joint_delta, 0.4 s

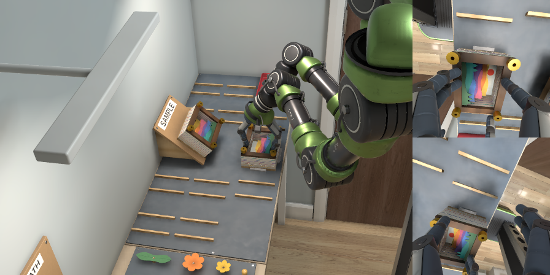R joints 46 -13 119 38 -92 114, 347 -403 74, 0 1 -100, -90 -43 0, 117, tips 0 -66 146, 12 68 147, -12 67 146. L joints -65 26 71 -36 -81 -113, 375 -275 72, -1 0 -100, 100 2 -1, 70, tips 0 44 146, 12 -43 146, -12 -42 146. Torso joints 673. Base. Camera 158 946 1128, 24 -74 -63, -97 -24 -8

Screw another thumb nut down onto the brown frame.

R488486512498506506503t500497500i500500500m500500500 L499499497496504503498t500498500i500501500m500501500 B500500500
